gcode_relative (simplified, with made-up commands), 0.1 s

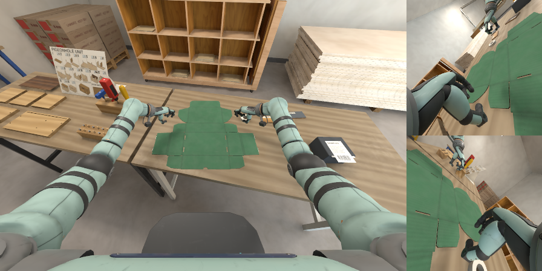R 635 -204 73, 15 20 -97, 60 76 25, 18, tips 14 18 91, 14 61 91, 5 37 62. L 632 188 72, 15 -20 -97, -62 75 -25, 18, tips 14 -18 90, 14 -60 91, 5 -37 62. Base. Head 0 49. Camera 95 0 608, 62 0 -78, 0 -100 0

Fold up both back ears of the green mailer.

T1 G91 G1 X-0.1 Y-0.2 Z-8.8
T2 G91 G1 X0.9 Y-1.5 Z-9.4 A-0.1 B0.0 C-0.4 S18.6
